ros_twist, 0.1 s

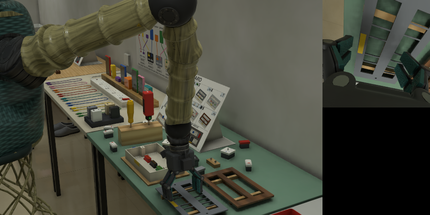R 435 -514 47, -2 -13 -99, 98 -22 1, 99. Base. Camera -431 -1473 789, 60 73 -32, 77 -64 -2

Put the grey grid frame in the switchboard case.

twist: {linear: {x: 0.000, y: 0.006, z: -0.038}, angular: {x: 0.00, y: 0.00, z: 0.00}}
gripper: {position: 0.099}
cmd_vel: {linear: {x: 0.000, y: 0.000}, angular: {z: 0.00}}
